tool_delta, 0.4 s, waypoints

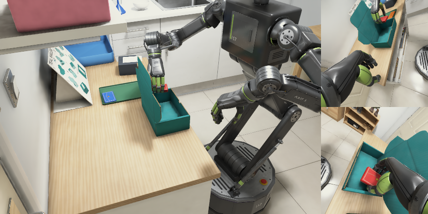R -21 663 1080, 0 100 2, 10 2 -99, 50, tips 15 14 124, 21 78 125, 4 78 125, -13 78 122, -27 75 109. L 219 597 745, 1 100 1, 87 0 -49, 31, tips 15 -24 124, 21 -70 126, 4 -70 125, -12 -70 122, -27 -72 110. Base. Camera 1589, -2 59 81, 100 3 0

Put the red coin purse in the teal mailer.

R533595520500499505486t500525495i499486498m500492498r500496499l500500500 L500500500500500500501t501500500i500500500m500500500l500500500 B500500500
